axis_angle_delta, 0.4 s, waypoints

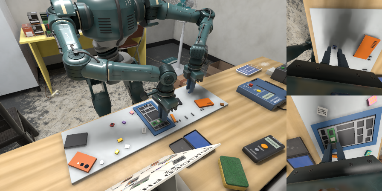R 490 19 42, 0 0 -100, -100 0 0, 15. L 395 269 40, 0 0 -100, 98 -22 0, 21. Base. Camera 869 -296 533, -68 40 -61, 51 86 -1

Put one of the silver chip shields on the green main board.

right position: 0.0 0.1 -0.1; rotation: 0.71 -0.62 0.34 0.2; gripper: 1.0
left position: 0.0 0.0 0.0; rotation: 0.23 0.97 -0.10 0.2
base: 0.0 0.1 0.0
